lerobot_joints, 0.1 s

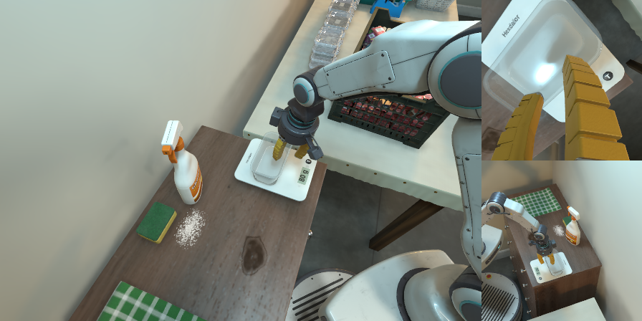R joints -12 34 102 36 -2, 510 98 104, 14 3 -99, 25 -97 1, 47. Torso joints 511. Camera 158 366 668, 54 -20 -82, -38 -93 -2
{"j1.pos": -12.2, "j2.pos": 33.6, "j3.pos": 101.9, "j4.pos": 36.3, "j5.pos": -2.3, "grip.pos": 47, "t1.pos": 510.8}

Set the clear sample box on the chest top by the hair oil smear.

{"j1.pos": -12.4, "j2.pos": 34.7, "j3.pos": 102.4, "j4.pos": 34.7, "j5.pos": -2.2, "grip.pos": 46, "t1.pos": 510.7}
